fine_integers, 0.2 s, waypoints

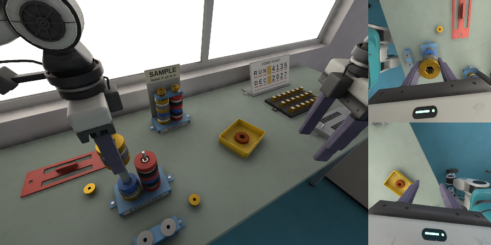R 377 -320 1052, 0 0 -100, -98 21 0, 69. L 381 127 1039, 0 0 -100, 92 39 0, 56. Base. Head -4 41. Camera 154 -6 1327, 75 -6 -66, -8 -100 0
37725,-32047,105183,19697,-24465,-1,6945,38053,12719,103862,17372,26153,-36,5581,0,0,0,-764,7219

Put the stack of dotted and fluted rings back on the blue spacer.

37692,-32053,105180,19699,-24464,6,6945,37959,12826,102062,17365,26135,-24,4576,13,5,0,-760,7217
